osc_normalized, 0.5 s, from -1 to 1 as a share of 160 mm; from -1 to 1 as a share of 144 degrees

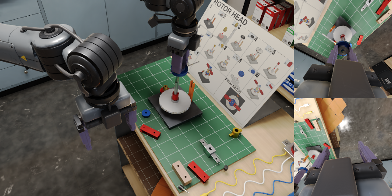R 391 29 1127, 0 0 -100, 0 -100 0, 94. L 230 323 1075, 0 0 -100, 50 -86 1, 33. Base. Camera 723 -54 1619, -58 31 -75, 48 88 0

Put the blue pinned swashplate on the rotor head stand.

[0.000, 0.000, 0.000, 0.000, 0.000, 0.000, -1.00, -0.024, -0.007, -0.034, 0.000, 0.000, 0.000, 0.99, 0.000, 0.000, 0.000]
